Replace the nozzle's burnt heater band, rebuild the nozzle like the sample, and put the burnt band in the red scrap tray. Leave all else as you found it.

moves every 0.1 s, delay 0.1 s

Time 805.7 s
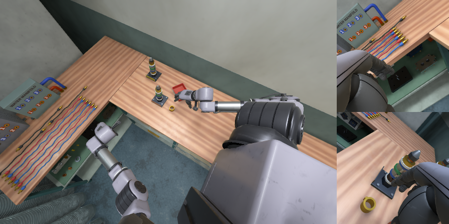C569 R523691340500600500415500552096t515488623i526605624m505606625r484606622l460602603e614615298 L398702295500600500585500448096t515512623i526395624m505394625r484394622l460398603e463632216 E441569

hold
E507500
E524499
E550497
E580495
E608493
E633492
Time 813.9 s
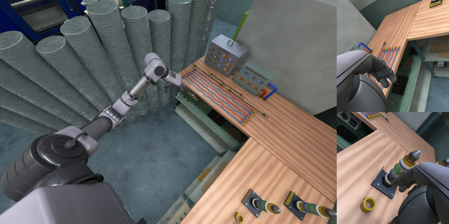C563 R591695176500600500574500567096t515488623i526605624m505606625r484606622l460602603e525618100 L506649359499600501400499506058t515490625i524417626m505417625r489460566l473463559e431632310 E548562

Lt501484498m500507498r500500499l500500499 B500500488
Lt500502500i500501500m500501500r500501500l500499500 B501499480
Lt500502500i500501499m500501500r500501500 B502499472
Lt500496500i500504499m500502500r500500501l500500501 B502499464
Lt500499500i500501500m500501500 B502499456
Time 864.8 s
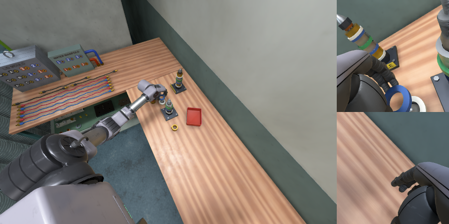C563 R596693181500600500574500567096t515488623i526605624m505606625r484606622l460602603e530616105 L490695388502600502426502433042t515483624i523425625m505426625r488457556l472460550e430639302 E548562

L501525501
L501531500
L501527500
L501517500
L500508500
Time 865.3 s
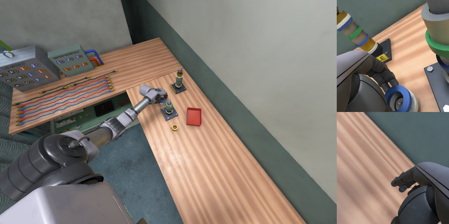C563 R596693181500600500574500567096t515488623i526605624m505606625r484606622l460602603e530616105 L490708388502600501426502433042t515483624i523425625m505426625r488457556l472460550e437640302 E548562

hold
hold
hold
L500500501t501489498i500505499m500505498
L500501501t500501500i500501500m500501500
Li500499500m500499500
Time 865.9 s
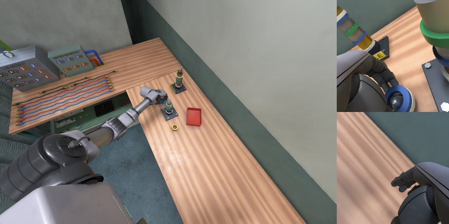C563 R596693181500600500574500567096t515488623i526605624m505606625r484606622l460602603e530616105 L490709389502600502426502433044t515485624i523425625m505426625r488457556l472460550e437640302 E548562

L500499500
L499494499t500499500i500499500m500499500
L500486499t500501500i500499500m500499500
L501473497t500504500i500495500m500494500
L503463492t500503500r500502505l500501504
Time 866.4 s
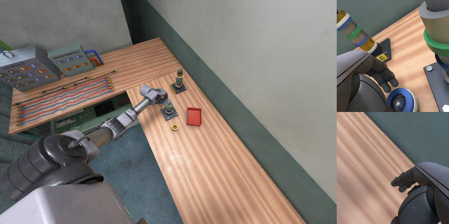C563 R596693181500600500574500567096t515488623i526605624m505606625r484606622l460602603e530616105 L490705388502600502426502433047t515486624i523423625m505424626r488457556l472460550e436640302 E548562

L505458483r500501505l501503505
L509458475r500501505l501503506
L513460470r500501505l500501505
L516468468t500499500r500501505
L521483468l500499502
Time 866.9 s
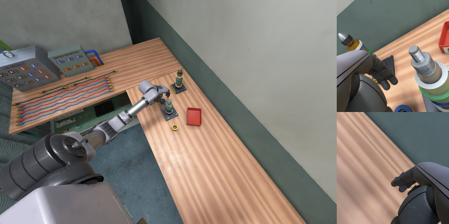C563 R596693181500600500574500567096t515488623i526605624m505606625r484606622l460602603e530616105 L495684377502600502426503433054t515488624i524419625m505419626r489460563l473463558e426641297 E548562

L524497471
L521503477l500500501
L514502485500500500500
hold
hold
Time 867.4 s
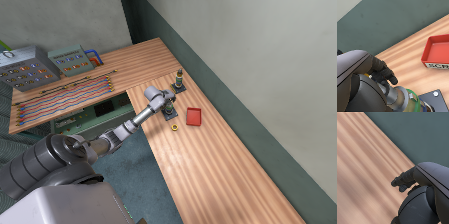C563 R596693181500600500574500567096t515488623i526605624m505606625r484606622l460602603e530616105 L504682365502600502426503433053t515488624i524419625m505419626r489460566l473462559e433647287 E548562

L500500500
hold
Lt500498500i500502500m500502500
L500502500t500495500i500505500m500505500
L500503500m500505500
Lt500495500i500505500m500505500
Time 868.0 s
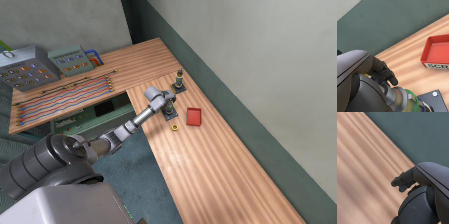C563 R596693181500600500574500567096t515488623i526605624m505606625r484606622l460602603e530616105 L504682365502600502426503433046t515484625i523423625m505423626r489460566l473462559e433647287 E548562

Lt500496500i500505500m500505500
Lt500496500i500505500m500505500
Lt500501500i499505500m500506500
Li500501500m500506500
Lt501491499i500504499m500504499
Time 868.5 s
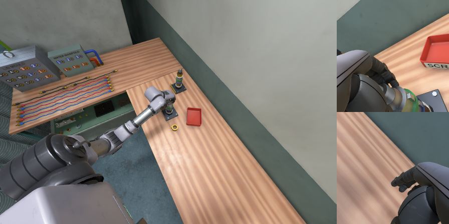C563 R596693181500600500574500567096t515488623i526605624m505606625r484606622l460602603e530616105 L504682365502600502426503433039t515484625i523428626m505430626r489460566l473462559e433647287 E548562

Lt502473494i499511497m500509496r500500498l500500498
Lt503467490i499515496m500513494r500500497
Lt503469491l500500497
Lt503468490i499517495m500515494r500500497
Lt503468490i499517496m500516494r500500497l500500498
Lt503467489l500500498
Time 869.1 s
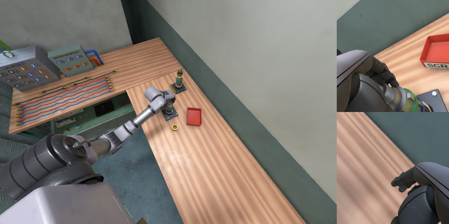C563 R596693181500600500574500567096t515488623i526605624m505606625r484606622l460602603e530616105 L504683365502600502426503433035t515480624i523429625m505430625r489460562l473462556e433647287 E548562

L500499500t504466489i499518496r500499497l500500498
L500494500t504465488i499518495m500517494l500499498
L501486500i498519494r500499497l500499498
L501473501t504461485i498521493m500520492l500499498
L501462501t505459484i498523493m500521491r500499498l500499498
